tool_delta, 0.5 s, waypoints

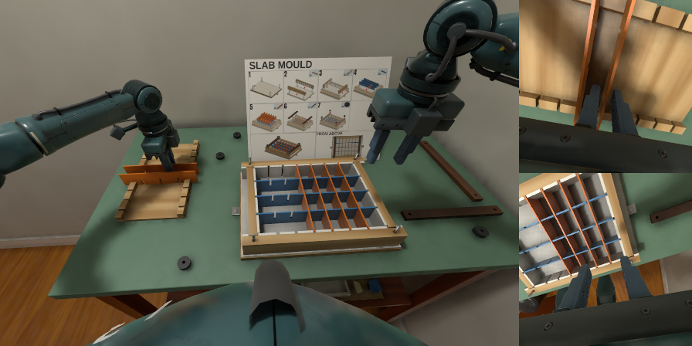R 237 272 307, 0 100 0, 100 0 -5, 41. L -255 436 451, 0 100 -1, -7 1 100, 17. Base. Head 3 46. Camera 481, 0 72 70, 100 0 0

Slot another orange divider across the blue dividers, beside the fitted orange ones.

R500500500500500500500 L500500501500500500483 B500500500 E501500
